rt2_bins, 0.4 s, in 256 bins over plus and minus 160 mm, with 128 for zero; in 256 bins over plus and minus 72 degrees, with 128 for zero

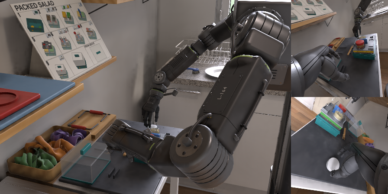R 431 -312 45, 0 0 -100, 34 94 0, 53, tips 13 6 105, 20 72 105, 5 73 105, -8 34 55, -17 33 50. L 423 116 145, -15 -37 -92, -63 75 -20, 36, tips 13 -6 104, 13 -72 105, 5 -36 62, -8 -34 55, -18 -33 50. Base. Camera 160 960 684, 22 -90 -37, -97 -23 1

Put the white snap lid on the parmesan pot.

0 128 127 117 128 128 127 82 128 128 128 128 128 128 128 128 128 128 128 128 128 128 128 128 128 128 128 128 128 140 128 128 128 128 128 128 128 128 128 128 128 128 128 128 128 128 128 128
